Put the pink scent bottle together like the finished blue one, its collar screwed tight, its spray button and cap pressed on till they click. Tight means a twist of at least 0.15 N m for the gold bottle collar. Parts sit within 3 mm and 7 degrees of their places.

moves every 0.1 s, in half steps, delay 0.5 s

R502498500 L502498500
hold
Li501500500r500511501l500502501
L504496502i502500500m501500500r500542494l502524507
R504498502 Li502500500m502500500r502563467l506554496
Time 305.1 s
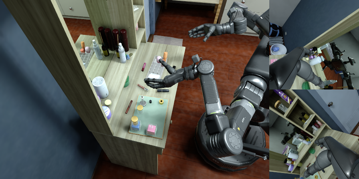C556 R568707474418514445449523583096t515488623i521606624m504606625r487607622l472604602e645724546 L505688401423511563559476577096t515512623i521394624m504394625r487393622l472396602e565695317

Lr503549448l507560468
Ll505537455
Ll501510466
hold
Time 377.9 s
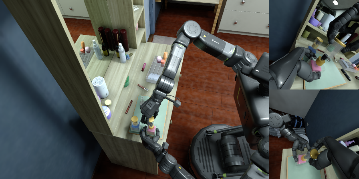C556 R499751369500600499422500437029t515526624i524569625m506570625r490543556l478542551e551685456 L498777368515534593599500484047t516485624i524423625m506422625r490457556l478459551e574762267

R502526502
R502520502
R502516502
R502520502t502524493i498488497m500489496
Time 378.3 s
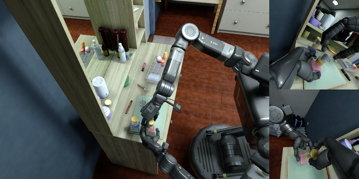C556 R499759369500600499422499437029t515526624i524569625m506570625r490543556l478542551e549688455 L498777368515534593599500484047t516485624i524423625m506422625r490457556l478459551e574762267

R502522502m500488496
Rt503526492i498488497
R502518504t503527491
R502508504e500498498
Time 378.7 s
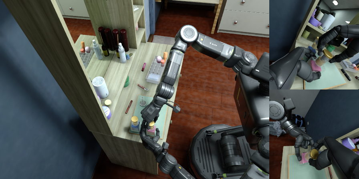C556 R499762369499600499422498437029t515525624i524569625m506569625r490543556l478542551e548690455 L498777368515534593599500484047t516484624i524423625m506422625r490457556l478459551e574762267

R502496504i498487497e502492498
R502492502m500488496e502492498
R502490502
R502490502
Rt503525492i498488496m500488496
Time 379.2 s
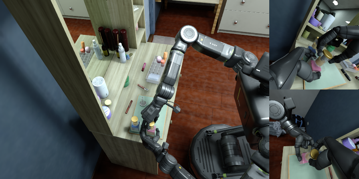C556 R499762369499600498422498437028t515525624i524568625m506569624r490543556l478542551e548691455 L498777368515534593599500484047t515484624i524423625m506422625r490457556l478459551e574763267

Rt502524493
Rt502523493i499489497m500489496
hold
Rt501512497i499494499m500494498 Lt500491499i500504500m500505499
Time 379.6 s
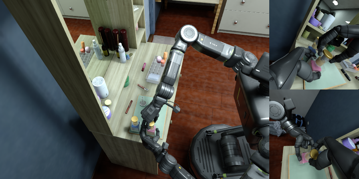C556 R499762369500600499422499437029t515525624i524569625m506570625r490543556l478542551e549689454 L498777368515534593599500484047t516485624i524423625m506422625r490457556l478459551e574762267

R502492502t500499500i499500500m500499500 Lt499500500i500500501m500501500
Ri499501500m500501500 Lt500501500i500499500m500499500
Rt500499500i500502500m500502500 Lt500501500i500498500m500498500
Rt500499500i500502500m500502500 Lt500501500i500498499m500498500
Rt500498500i500502500m500502500 Lt500502500i500497500m500497500
R502494502t500491500i500508500m500508500r500498503l500499503 Lt500508500i500492500m500492500r500502503l501501503
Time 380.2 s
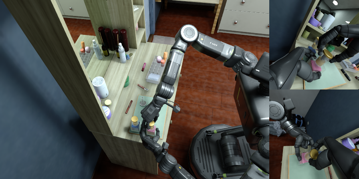C556 R499761369500600499422499437030t515525624i524569625m506570625r490543556l478542551e549689455 L498777368515534593599500484048t516485624i524422626m506422625r490457556l478459551e574762267

R502486502t500491500i500508500r500497504 Lt499509500i500491500m500491500r500503504
R504474502r500498506l501498506 L500494496r500502507l501502506
R506462504l500499503 L499490486i499497500l500501503
R510450508l500500503 L497486472r500500504
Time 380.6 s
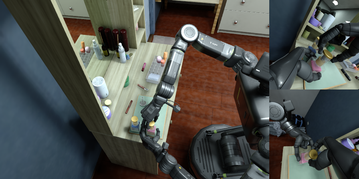C556 R499760369500600499422499437035t515522624i524572625m506572625r490543556l478542551e549688455 L498777367515534593599500484053t516488625i524420625m506420625r490457556l478459551e574762267

R518442509r500500502l500500502 L496482460l500500502
R531444515r500500502 L494478450t500499500r500500502
R541452518r500500502 L492470440
R543466522r500500502l501500501e525476527 L491464438l501500502
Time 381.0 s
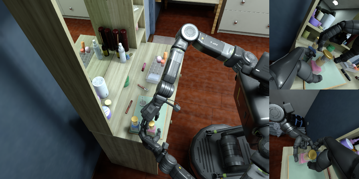C556 R499758369500600499422499437051t515514624i524580625m506580625r490540560l478540555e549687455 L498777367515534593599500484070t515496625i524412625m506411625r490460561l478460554e574762267

R539478522e523480525 L491458438
R535488519 L494460450
R527492513l500499501 L495464464
R518496509 L497476480
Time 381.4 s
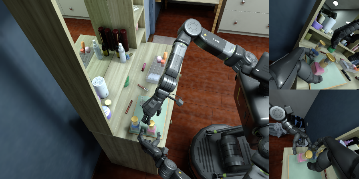C556 R504746372499600499422499437052t515513624i524580625m506580625r490540564l478540558e554681460 L497773358515534593599500484071t515496625i523410626m506410625r490460565l478461558e577760262

hold
hold
hold
hold
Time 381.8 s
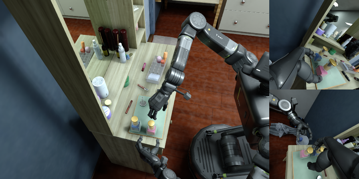C556 R511742375499600499422499437052t515513624i524580625m506580625r490540566l479540559e558678464 L495765346515534593599500484071t515496625i523410626m506410625r490460566l479461559e580756258

hold
L502498504
hold
hold
hold
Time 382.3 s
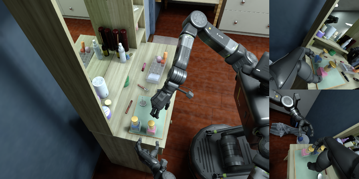C556 R513742376500600499422499437052t515513624i524580625m506580625r490540566l478539560e559678465 L495763344515534593599500484071t515496625i523410626m506410625r490460566l479461559e580756258

hold
hold
hold
hold
hold
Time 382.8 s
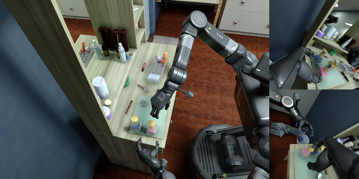C556 R513742376500600499422499437052t515513624i524580625m506580625r490540566l478539560e559678465 L495763345515534593599500484071t515496625i523410626m506410625r490460566l479461559e580756258

hold
hold
hold
hold
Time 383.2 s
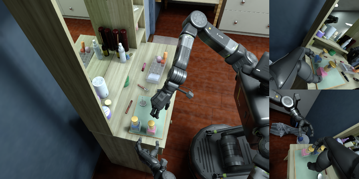C556 R513742376500600499422499437052t515513624i524580625m506580625r490540566l478539560e559678465 L495763345515534593599500484071t515496625i523410626m506410625r490460566l479461559e580756258

hold
hold
hold
hold
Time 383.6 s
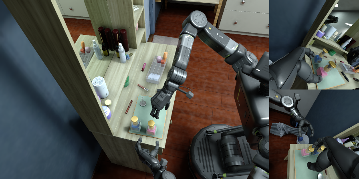C556 R513742376500600499422499437052t515513624i524580625m506580625r490540566l478539560e559678465 L495763345515534593599500484071t515496625i523410626m506410625r490460566l479461559e580756258

done
